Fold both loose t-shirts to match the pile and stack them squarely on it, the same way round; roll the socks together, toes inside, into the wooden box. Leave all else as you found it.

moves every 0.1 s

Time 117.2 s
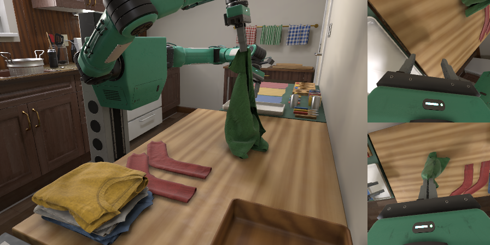C518 R546510460519598491457500410003e467483408 L573563541475582448415456471070e550526656

hold
hold
hold
R498499499 L498498499
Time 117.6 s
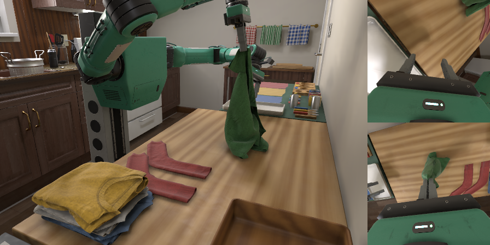C518 R546510460519598491457500410003e467483408 L573563541475582448415456471070e550526656

hold
hold
L499499500
hold
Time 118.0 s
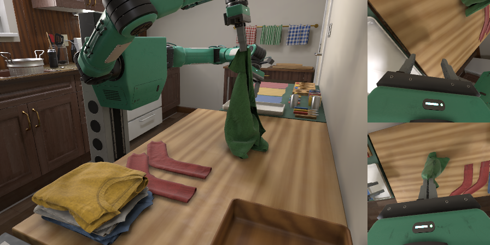C518 R546510460519598491457500410003e467483407 L573563541475582448415456471070e550526656

hold
hold
R499498500 L499498500
R499494500e501495501 L499494500e501493499
